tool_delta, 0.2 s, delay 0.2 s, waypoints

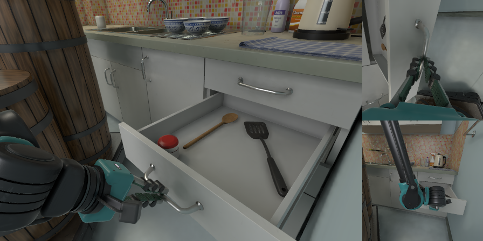R -63 340 274, 51 70 49, -51 71 -49, 11. Camera 377, -2 50 87, 100 3 0

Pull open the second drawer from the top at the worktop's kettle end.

R501523475499500500525
